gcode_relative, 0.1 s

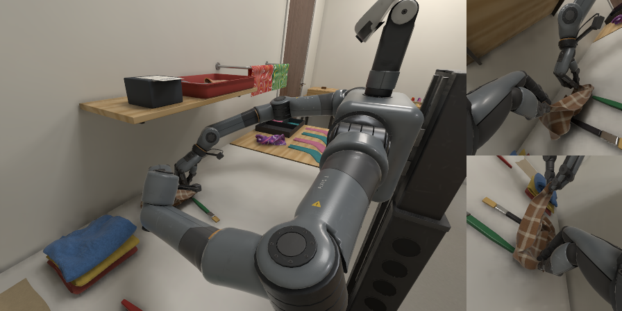R 624 161 832, 18 1 -98, 33 94 7, 0, tips 15 38 124, 24 50 125, 6 52 126, -13 48 121. L 568 312 917, 39 -24 -89, -70 55 -46, 0, tips 16 -42 123, 24 -52 125, 6 -48 124, -13 -48 121. Base. Camera 85 688 1317, 46 -77 -43, -85 -52 2

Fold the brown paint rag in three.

T1 G91 G1 X0.1 Y-1.4 Z7.6 A0.6 B-1.3 C-1.3 S0.0
T2 G91 G1 X2.0 Y0.4 Z0.7 A0.0 B-0.7 C0.7 S0.0
